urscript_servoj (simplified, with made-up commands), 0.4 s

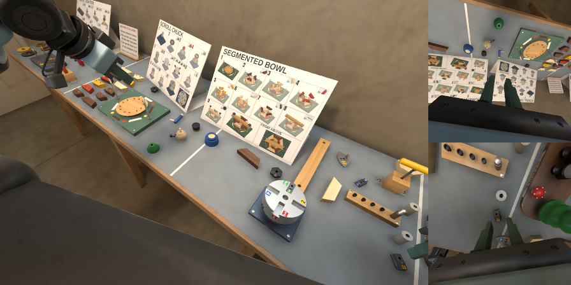R joints 106 77 -110 120 81 -75 -147, 361 -388 76, 0 0 -100, 18 -98 0, 30. L joints 147 77 -117 121 82 -72 24, 467 380 315, 57 -1 -82, 30 94 19, 21. Torso joints 492. Base. Head 19 48. Camera 121 25 555, 64 21 -74, 32 -95 0
right: servoj([1.8552, 1.3477, -1.9169, 2.0944, 1.4218, -1.3082, -2.5577])
right: rq_move(186)
left: servoj([2.5711, 1.3412, -2.0503, 2.1195, 1.4365, -1.2652, 0.4273])
left: rq_move(205)
set_torso([0.492])
set_base([0.000, 0.000, 0.0000])
set_head([0.3233, 0.8369])

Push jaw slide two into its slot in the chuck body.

right: servoj([1.7635, 1.2593, -1.9603, 2.0197, 1.3567, -1.1939, -2.5184])
left: servoj([2.5708, 1.3421, -2.0506, 2.1205, 1.4358, -1.2652, 0.4280])
set_head([0.3209, 0.8365])
